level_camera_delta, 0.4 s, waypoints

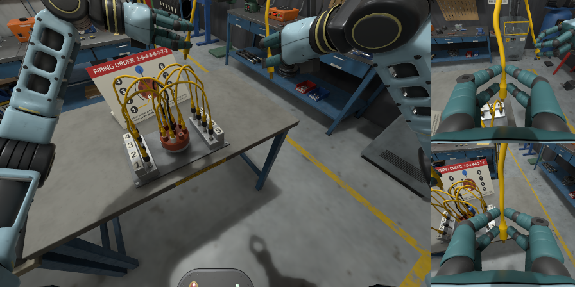R 129 155 409, -31 52 79, 93 0 36, 4, tips 18 -12 130, 19 9 129, -19 13 131, -19 -13 131. L -71 129 465, 89 30 35, 37 0 -93, 3, tips 19 10 129, 19 -9 129, -19 -12 130, -19 13 130. Base. Head 0 49. Camera 592, 0 75 66, 100 0 0

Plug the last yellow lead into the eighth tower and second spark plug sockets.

R351517499515452510496t500516492i500477487m500475487r500526486 L345532429508504478497t500481489i500529481m500534478r500466478 B500500500
